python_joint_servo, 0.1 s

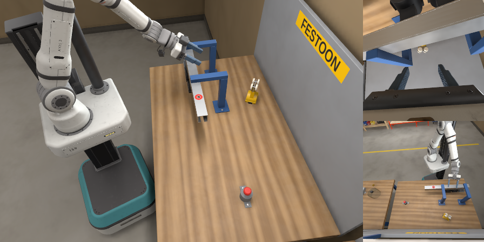R joints -98 22 122 70 -35 -37, 94 590 1049, 44 71 -54, -83 56 6, 67. Torso joints 520. Base. Camera 871 164 1714, -58 23 -78, 45 89 -6
arm.servo_j([-1.718, 0.386, 2.122, 1.222, -0.612, -0.650])
arm.gripper.move(0.067)
torso.move(0.520)
base.move(0.000, 0.000, 0.000)

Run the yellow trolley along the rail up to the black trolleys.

arm.servo_j([-1.674, 0.486, 1.932, 1.373, -0.586, -0.821])
